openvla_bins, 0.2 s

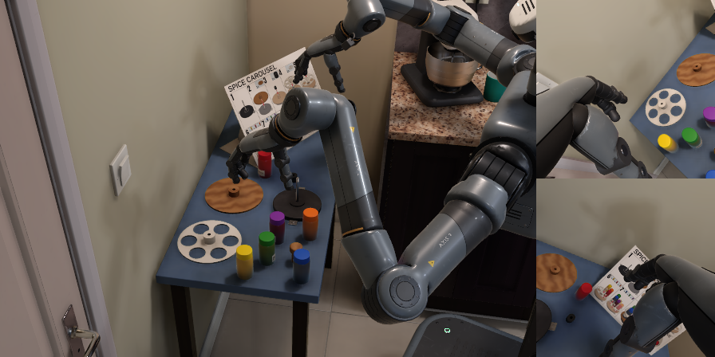R 128 -240 1614, 1 81 59, -86 -29 42, 96, tips 17 -13 122, 29 106 124, 6 107 125, -18 107 121. L -11 -5 1303, 1 81 59, 86 29 -42, 91, tips 17 13 122, 29 -106 123, 6 -83 122, -16 -89 123. Camera 1059, -1 -81 -59

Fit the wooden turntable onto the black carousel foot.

128 128 128 128 128 128 255 128 128 128 128 128 128 128 128 128 128 128 128 128 128 128 128 128 128 188 128 128 128 128 129 128 128 143 103 129 149 93
